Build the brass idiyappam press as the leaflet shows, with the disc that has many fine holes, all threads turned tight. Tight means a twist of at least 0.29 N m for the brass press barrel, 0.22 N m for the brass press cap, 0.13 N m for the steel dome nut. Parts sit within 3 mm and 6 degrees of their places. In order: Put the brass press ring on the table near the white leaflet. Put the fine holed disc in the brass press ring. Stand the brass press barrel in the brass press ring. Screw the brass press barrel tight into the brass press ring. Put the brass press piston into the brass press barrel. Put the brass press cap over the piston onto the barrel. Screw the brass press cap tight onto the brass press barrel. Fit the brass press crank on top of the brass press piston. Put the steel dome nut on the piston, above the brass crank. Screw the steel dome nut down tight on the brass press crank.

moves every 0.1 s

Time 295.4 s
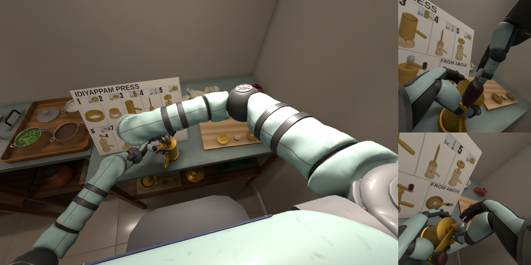C556 R470624330501600500557500582032t513517604i520562606m505561605e529570320 L467638330593534509510500401057t513496604i520426605m505429605e405617234 E487554

hold
Rt500505500i500494500m500496501
Rt500504500i500494499m500496500
Rt500504500i500494500m500495500
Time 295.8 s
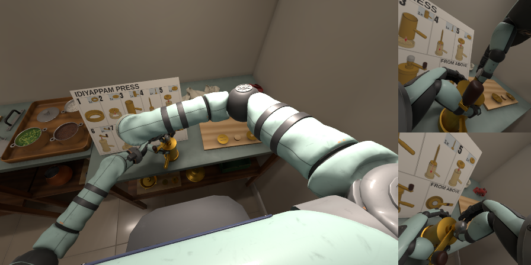C556 R470624330501600500557500582020t513523605i520554605m505556605e529570320 L467638330593534509510500401057t513496604i520426605m505429605e405617234 E487554

Rt500499500i500494500m500495500
Ri499500500m500495500
Rm500495500
Rm500497500
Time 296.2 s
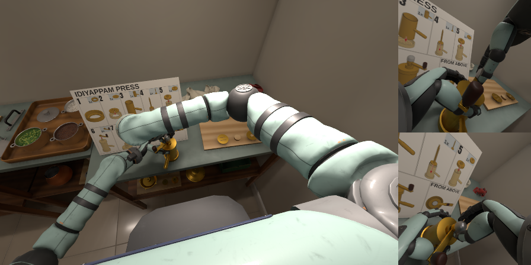C556 R470624330501600500557500582018t513521605i520553605m506551606e529570320 L467638330593534509510500401057t513496604i520426605m505429605e405617234 E487554

Rt500506499i500496499m500499499
Rt500509498i500494499m500498498
Rt500507499i500495500m500499499
R501499499500505500500i499496499m500498499
R501499499500517500500t501507499m500497499
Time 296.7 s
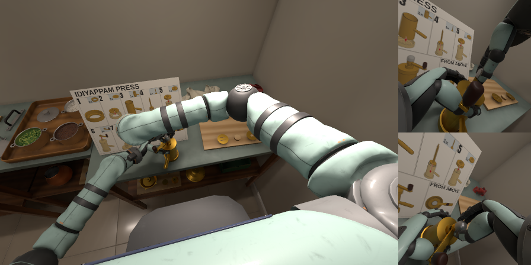C556 R470624330501600499560500580016t512523604i520551606m506551605e528569320 L467638330593534509510500401057t513496604i520426605m505429605e405617234 E487554

R501499499501531500500t501508498i499495498
R501499499501543500500t502508498
R502499499500550500500
R502499500500552501500t503509498m499496498
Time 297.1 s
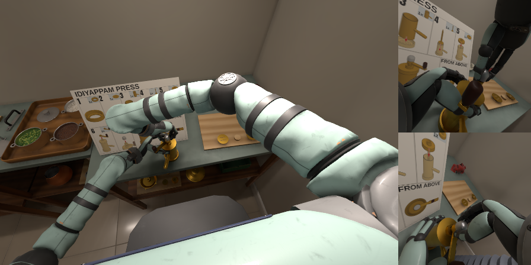C556 R470625330501600500595499531015t512523604i520550605m506551605e517559317 L468638330593534509510500401057t513496605i520426605m505429605e405617234 E487554

R502498500500553501500t503510498i499495499m499495498
R502498499500553500500t503511497i499494498
R502499499500552500500e495508495
R502499499500552500500
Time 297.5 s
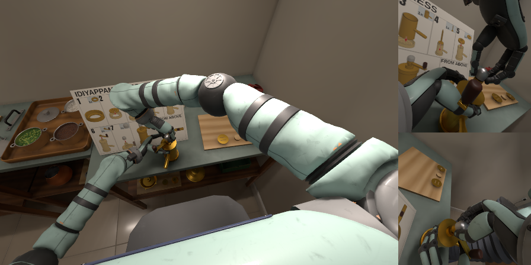C556 R470625330500600500588500452015t512524604i520551605m505551605e512558314 L468638330593534509510500401057t513496605i520426605m505429605e406617234 E487554

R502499499500553500500e516514507
R502499499500553501500e529519514
R503499499500552500500
R503499499500552500500
